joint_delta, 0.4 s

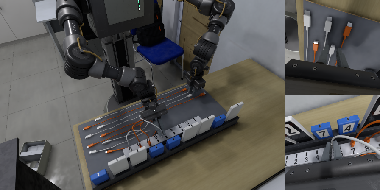R joints 79 15 -113 83 -40 -54 -31, 687 -117 838, 77 -4 -64, -6 -100 0, 8. L joints 80 24 -105 87 -70 -8 60, 526 197 789, -1 0 -100, 100 -5 -1, 25. Torso joints 745. Base. Camera 1014 -352 1529, -61 29 -74, 47 88 -5

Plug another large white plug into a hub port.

R500520479502539514478492 L483494494477517493478500 B500500500
